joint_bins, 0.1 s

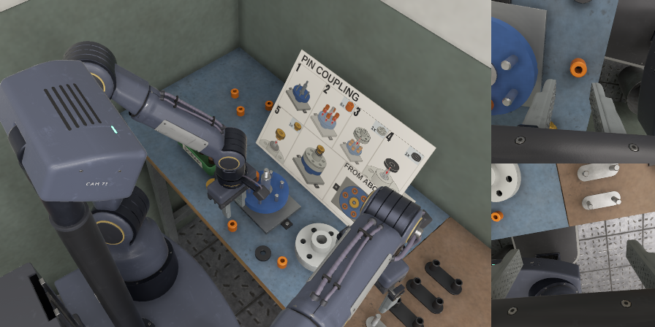R joints -10 -1 5 98 -19 89 17, 351 -230 277, 0 0 -100, 0 -100 0, 110. L joints -43 12 -19 128 -18 50 -44, 306 123 94, 1 -2 -100, -99 -16 0, 35. Torso joints 487. Base. Camera -32 -420 1133, 34 49 -80, 82 -57 0

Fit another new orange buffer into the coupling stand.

128 128 128 128 128 128 128 255 128 133 128 132 126 120 132 82 128 128 128 128
